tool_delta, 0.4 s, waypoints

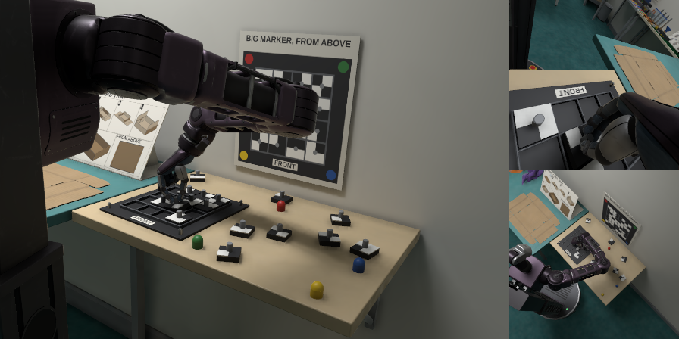R -165 362 958, 16 99 -3, -99 16 -2, 6, tips 13 29 104, 20 47 105, 6 47 105, -8 35 50, -18 34 45. Base. Camera 404, 2 28 96, 100 -6 0

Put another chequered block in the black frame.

R499496508482503499494t501505499i499497499m500498499r500500500l500500501 B500500500
